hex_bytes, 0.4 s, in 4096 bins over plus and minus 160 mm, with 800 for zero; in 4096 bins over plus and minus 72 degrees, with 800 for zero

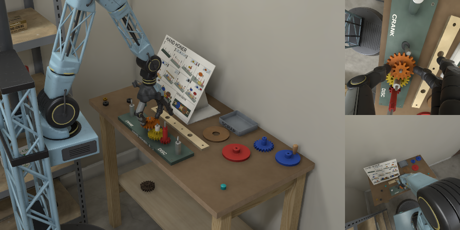R -103 1237 1964, 0 100 1, 71 -1 70, 58, tips 0 -42 175, 30 95 176, 0 39 178, -30 98 175. Base. Camera 1321, 0 53 85, 100 0 0

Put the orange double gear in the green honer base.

7F77FC897800800800B6C800800800800800800800800800800800800800800800
